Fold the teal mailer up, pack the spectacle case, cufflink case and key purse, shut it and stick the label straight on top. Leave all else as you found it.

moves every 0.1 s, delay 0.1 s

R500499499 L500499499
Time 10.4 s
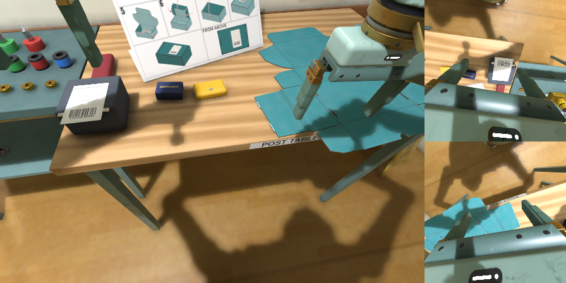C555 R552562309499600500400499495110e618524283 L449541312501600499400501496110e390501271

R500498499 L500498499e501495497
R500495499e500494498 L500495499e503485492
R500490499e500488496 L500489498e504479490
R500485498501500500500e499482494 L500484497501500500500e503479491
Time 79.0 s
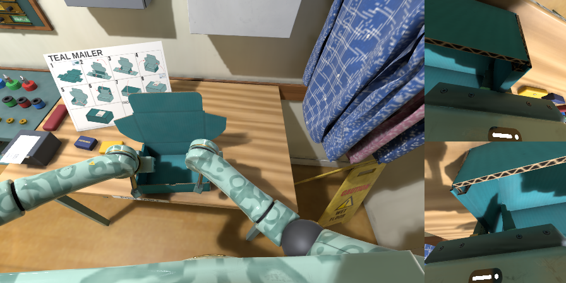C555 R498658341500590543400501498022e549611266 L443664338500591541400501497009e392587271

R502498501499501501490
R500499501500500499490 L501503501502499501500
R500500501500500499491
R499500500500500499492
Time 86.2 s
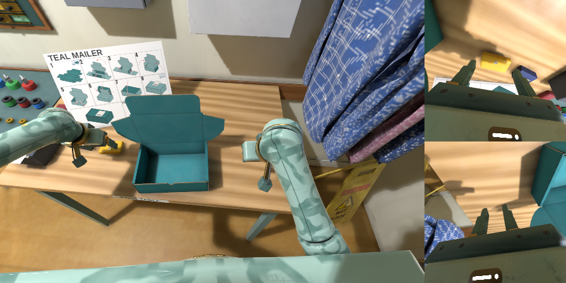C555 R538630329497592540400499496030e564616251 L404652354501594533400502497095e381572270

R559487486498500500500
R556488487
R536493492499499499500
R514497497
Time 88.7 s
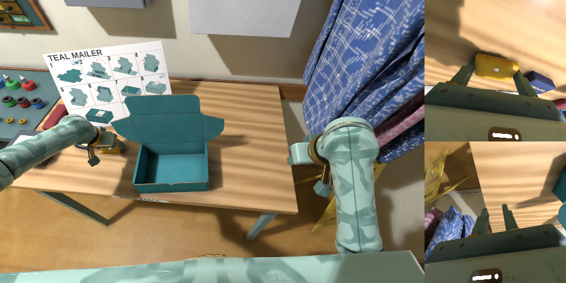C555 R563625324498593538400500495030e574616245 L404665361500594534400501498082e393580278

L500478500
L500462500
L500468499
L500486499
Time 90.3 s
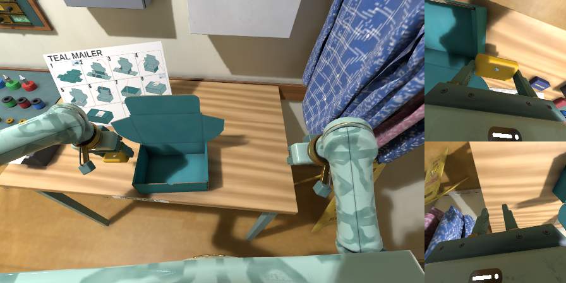C555 R563625324498593538400500495030e575616245 L430638336511597522401510506081e377568268

L556496516508498505500
L555505521508494504500
L550510521507491503500
L532508513505494502500
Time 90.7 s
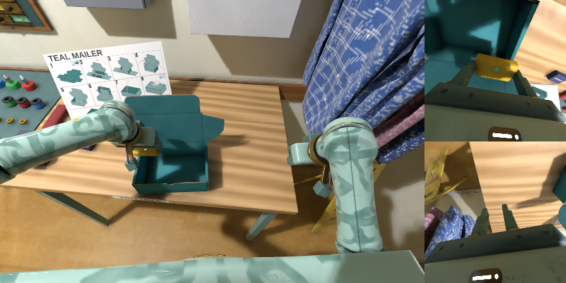C555 R563625324498593538400500495030e575616244 L456638343501595533400501500081e396577284

L512503504
R499499499
hold
L500500500
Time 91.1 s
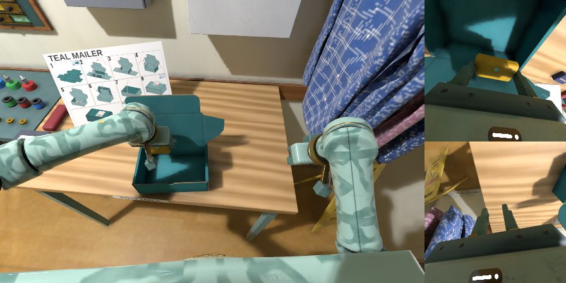C555 R563625324498593538400500495030e575616245 L459639345500594534400500498081e399578286

hold
L499511500
L498531500
L498545500
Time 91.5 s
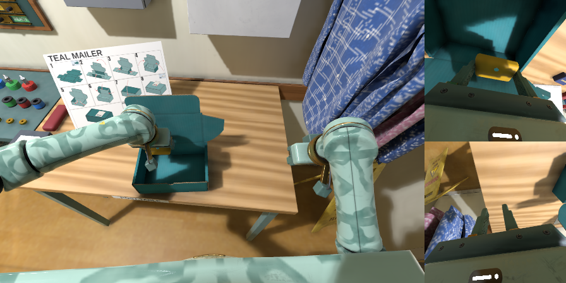C555 R563625324498593538400500495030e575616245 L458645345500594534400500498081e400581284

L499547500500499500500e511517496
L500540500e511513497
L500530500
L500518499500500500513
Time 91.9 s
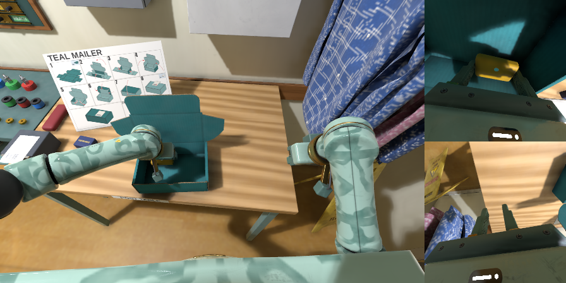C555 R563625324498593538400500495030e574616244 L458660345499594534400500497081e403586283

L499508499
hold
L500500500
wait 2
L500479499
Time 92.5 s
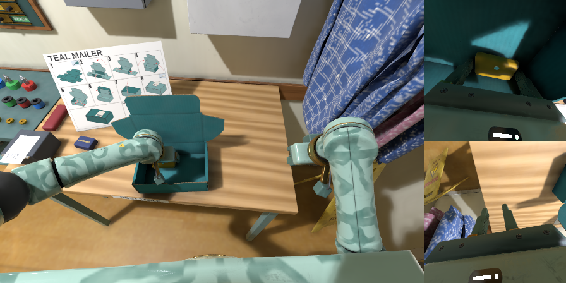C555 R563625324498593538400500495030e575616244 L458664345499594534400500497094e405588283

L500458499
L498443499
L494443495500500499500
L479460484501500497500e467478488
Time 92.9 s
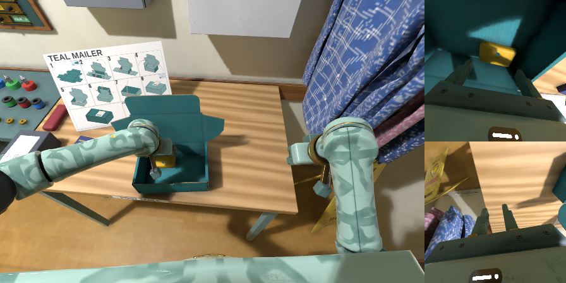C555 R563625324498593538400500495030e575616244 L458647344500594534400501497094e398580283

L464482472502500496500
R499499499 L454497463503501498500
L452502459505501500506
L456503456507500502500
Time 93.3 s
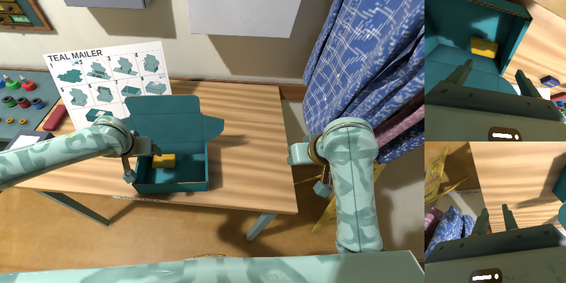C555 R563625324498593538400500495030e575616245 L443640333503592538400504498094e380574268

L459502453507497503500
L463506451502492499500
L463514452496488495500
L462526458492492498500
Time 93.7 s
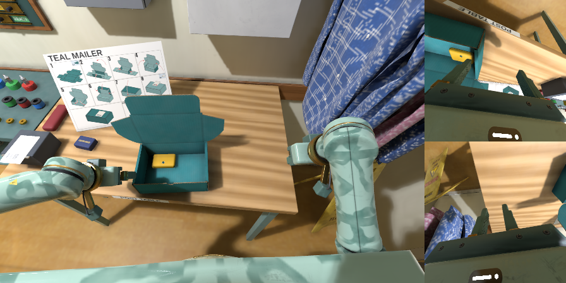C555 R563625324498593538400500495030e574616245 L425642313500590544401505491100e369564249

L462532466491497504500
L475522480493500505500
L491508493
hold
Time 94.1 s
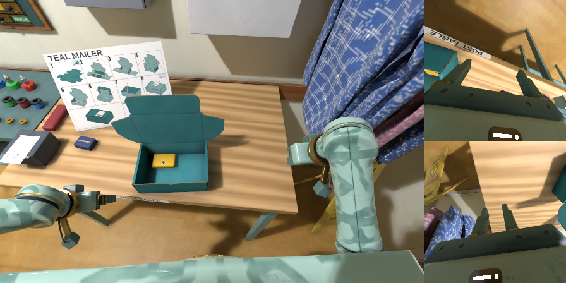C555 R563625324498593538400500495030e575616245 L413652302496594535401501486100e367562244

hold
hold
B501505497
B504513491
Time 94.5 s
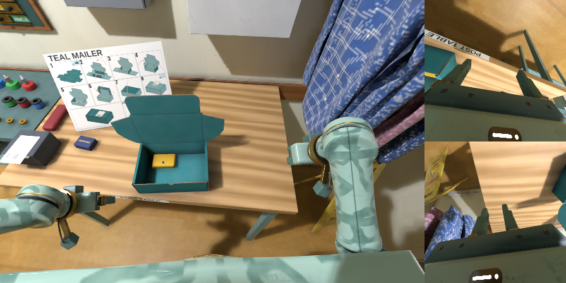C555 R563625324498593538400500495030e574616245 L413652302495594534401500486100e367562244

B507523484
B509531478
B511539473
B513546468
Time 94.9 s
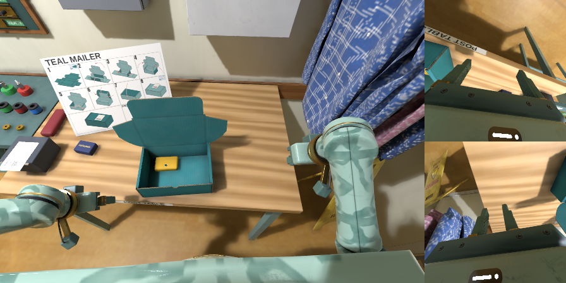C555 R563625324498593538400500495030e572616244 L413652302495594534401500486100e365562246

B515552463
B517556460
B518559459
B518559459
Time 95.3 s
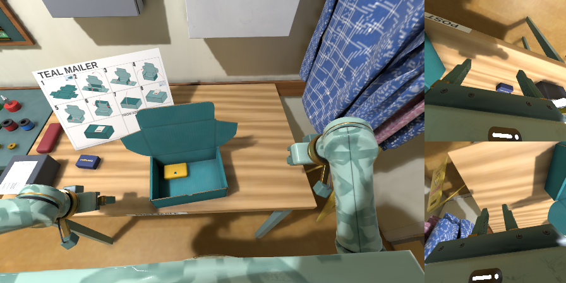C555 R563625324498593538400500495030e572616244 L413652302495594534401500486100e364562247

B518558459
B518557460
B516553463
B514549466
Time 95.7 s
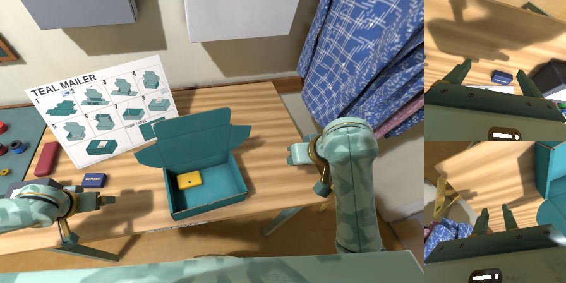C555 R563625324498593538400500495030e572616244 L413652302495594534401500486100e365562247

B512542471
B510534476
B507525482
B504516489
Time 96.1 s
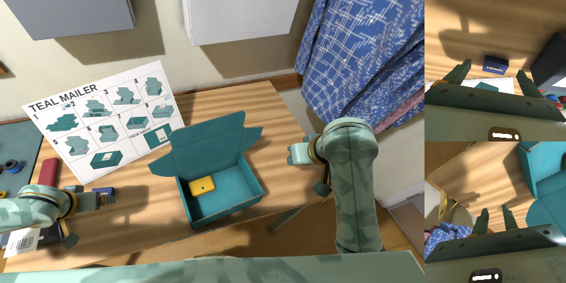C555 R563625324498593538400500495030e574616244 L413653302496594534401501486100e367562245

B502507495
hold
hold
hold
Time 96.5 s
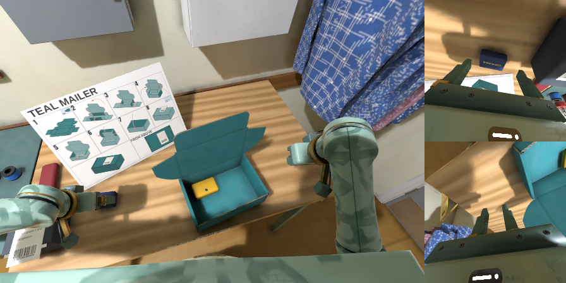C555 R563625324498593538400500495030e574616245 L413652302495594534401500486100e367562244

hold
L500516508
L502531516500501500500
L502533516
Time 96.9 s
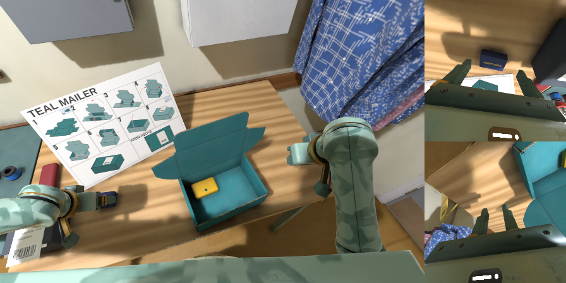C555 R563625324498593538400500495030e575616245 L413657304495594534401500486100e369567247

L500525511
L499514505
hold
hold
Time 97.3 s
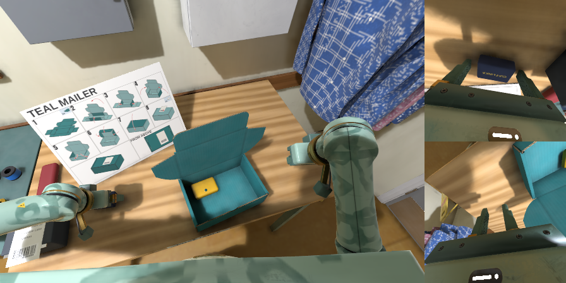C555 R563625324498593538400500495030e575616245 L413666308496594534401500487100e372572249

L500499500500500500464
hold
hold
hold
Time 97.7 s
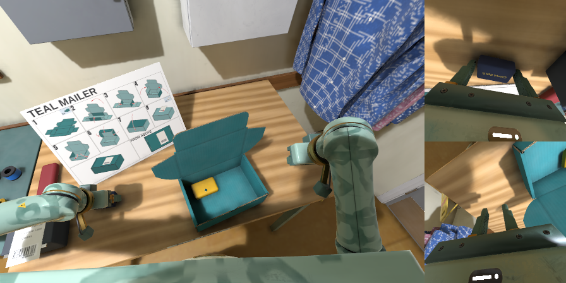C555 R563625324498593538400500495030e574616245 L413666308496594534401500487069e372571249

L500496500
L500478500
L501461500
L500468499
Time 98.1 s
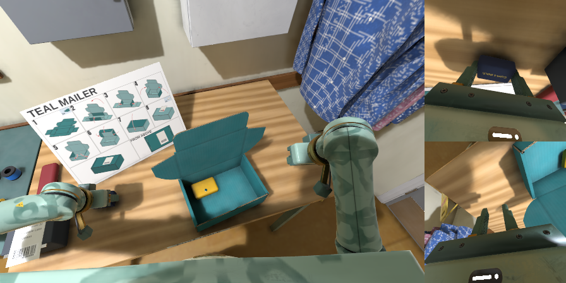C555 R563625324498593538400500495030e575616244 L413660308496594534401500487069e369567248

hold
L500499500
hold
L504498498
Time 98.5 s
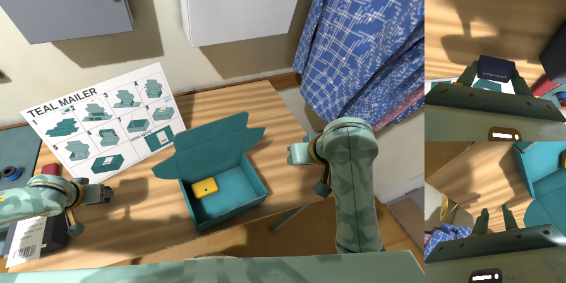C555 R563625324498593538400500495030e575616244 L413655308496594534401500487069e369565247

L525494491500497496500
L547489483499495491500
L559484480499495489500
L560481482499498490500e509515511
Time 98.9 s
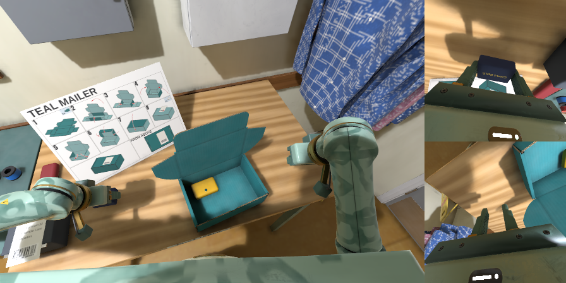C555 R563625324498593538400500495030e575616245 L426651303502594533402508482069e371569249

L560480487499501491500e513519517
L561480493498503491500e519523523
L561481498496503492500e526527529
L562481501494501493500e534528536
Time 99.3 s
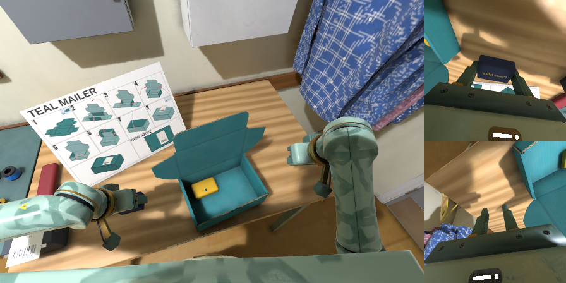C555 R563625324498593538400500495030e574616245 L451643298514594530404520483069e378579258

L562484502492496495500e543528541
L562487504492492497500e553527545
L559492511493490501500e561522545
L557497519496490504500e567516543
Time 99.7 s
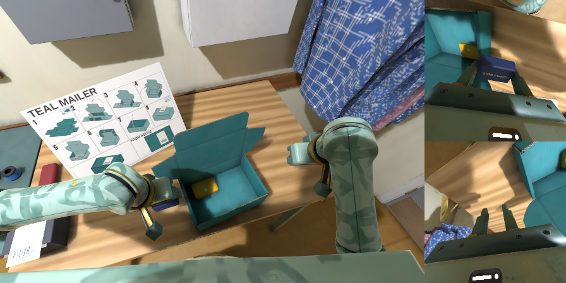C555 R563625324498593538400500495030e574616245 L477637299518596521406523474069e400590276

L554501527500492507500
L552504532503493509500
L550504536505495510500
L548505538506497511500
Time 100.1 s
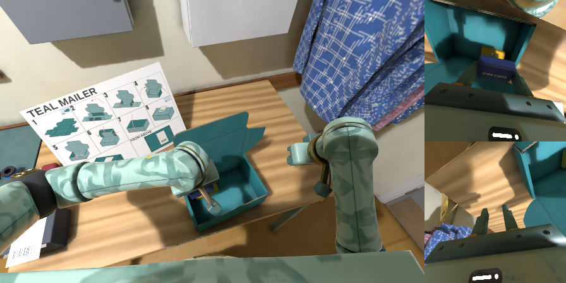C555 R563625324498593538400500495030e574616245 L500638311504598522408512463069e429591290

L546505540507498511500
L543504539508499511500
L527502525506500507500
L509500509
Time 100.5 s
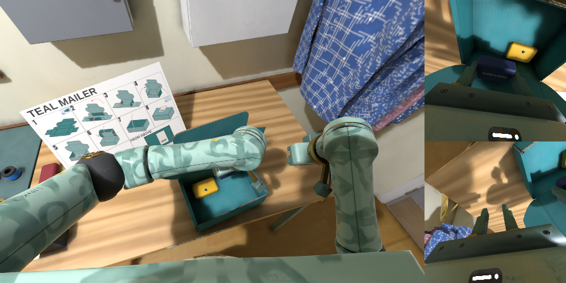C555 R563625324498593538400500495030e574616244 L518640326487594530408500461069e455586293

hold
hold
hold
hold
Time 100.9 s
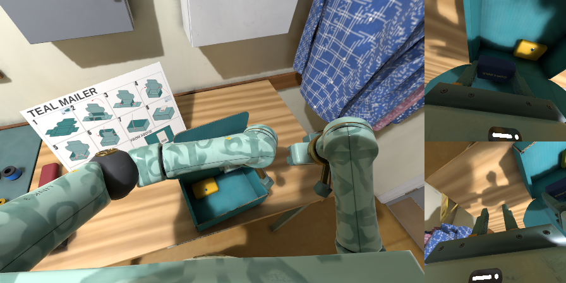C555 R563625324498593538400500495030e575616245 L519640327487594532408500461069e455586293

L499520500
L498540499
L498549499500500500500
L499545499
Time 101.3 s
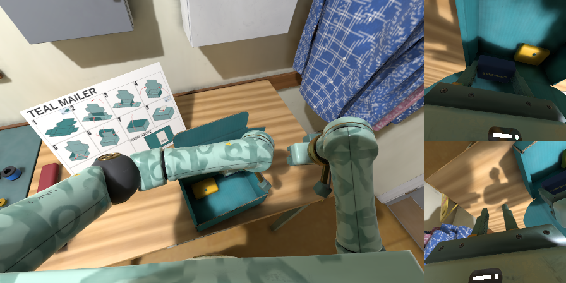C555 R563625324498593538400500495030e574616245 L519648327486594531408500461069e456589291

L499535500
L500525499500500500510
L500512500
hold
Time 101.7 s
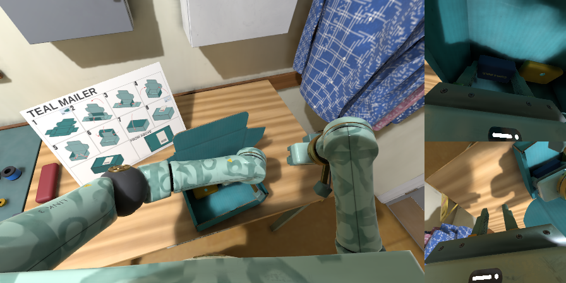C555 R563625324498593538400500495030e574616245 L519663327486594531408500461077e459592287

L500500500
hold
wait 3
L499500499
hold
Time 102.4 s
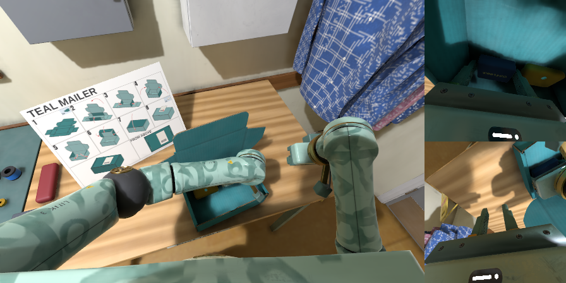C555 R563625324498593538400500495030e574616245 L519664327486594531408500461079e460592287

hold
hold
L500477500e491493509
L499453499e485489514
L496439498e482488515
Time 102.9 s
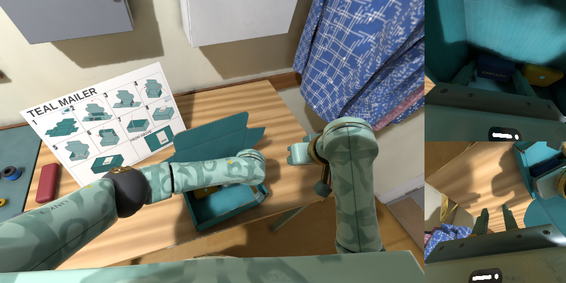C555 R563625324498593538400500495030e574616245 L518658327487594531408500461079e456590290

L490439493501501500500e481489513
L473453482502505503500
L455473471503509507500
L444488466503511509500
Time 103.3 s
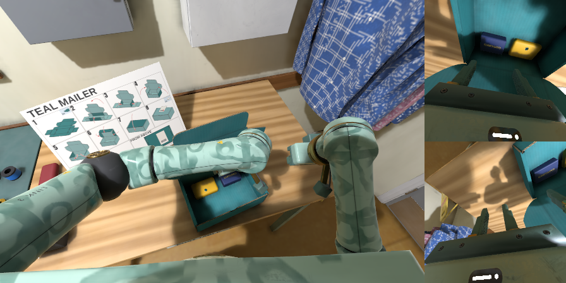C555 R563625324498593538400500495030e574616244 L511637322486593534406499466079e443589293

L440493466503511508503
L438498469501510508500
L435502473499509507500
L433506480497507505500
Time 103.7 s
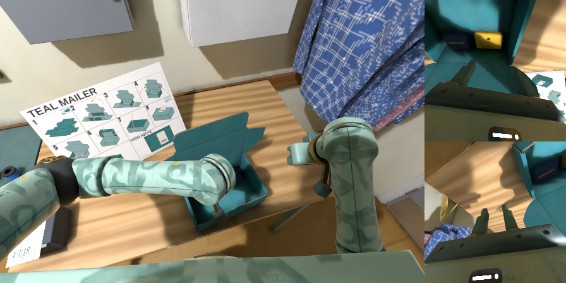C555 R563625324498593538400500495030e574616244 L486635309483590540402490481082e419589289

L432508485496504503500
L431509488496502500500
L431507490496500497500
L432505492497497495500
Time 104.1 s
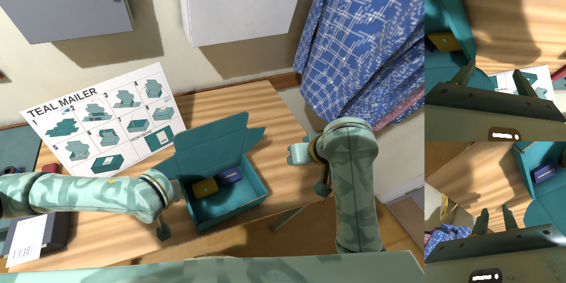C555 R563625324498593538400500495030e575616244 L461638304483591537402487487082e398585279

L433503495498496493500
L434501498499495491500
L433499500500495491500
L433499502500495491500
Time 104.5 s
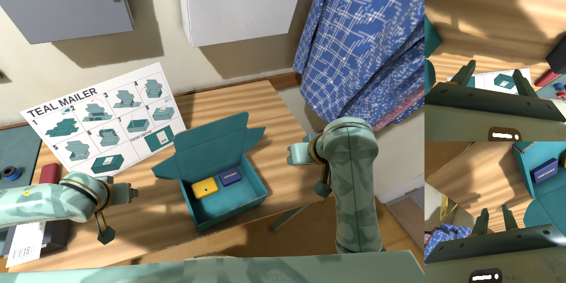C555 R563625324498593538400500495030e575616244 L430639302492594534402498481082e369562252

L434500503500495492500
L433502506499496494500
L434505510497496496500
L435508515495497497500
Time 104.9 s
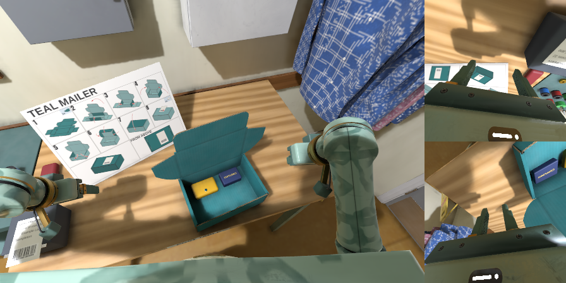C555 R563625324498593538400500495030e575616245 L401640305499595533403508475082e363547238

L437512520494498499500
L440515526493499501500
L442518529491500502500
L445520533490500503500e511525539
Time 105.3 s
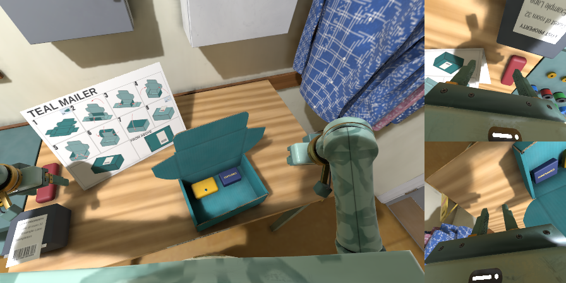C555 R563625324498593538400500495030e575616245 L378645313500597525404508471082e364549241

L450520532490500504500e515526546
L470512522494500503500
hold
L500500499
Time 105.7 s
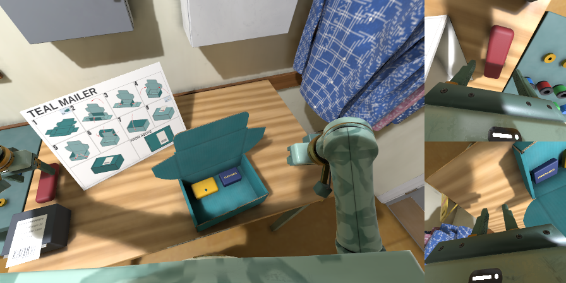C555 R563625323498593538400500495030e575616244 L359652325497599514405501470082e369558255

hold
hold
hold
L501501500
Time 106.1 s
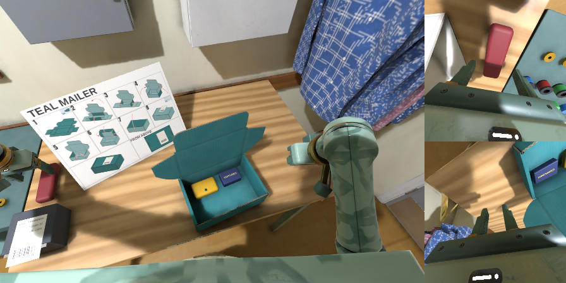C555 R563625324498593538400500495030e574616245 L359652325496599514404501471082e369558256

hold
L501500501
hold
hold
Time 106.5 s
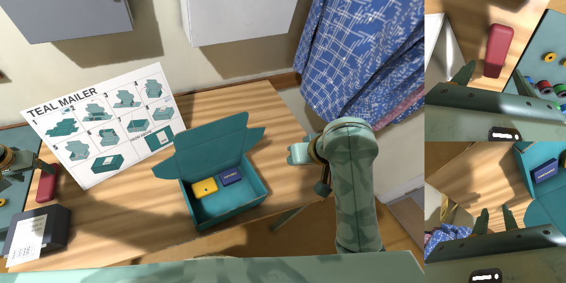C555 R563625324498593538400500495030e574616245 L359652325496599514404500471082e369559256

hold
L501517498
L502533498
L502536499
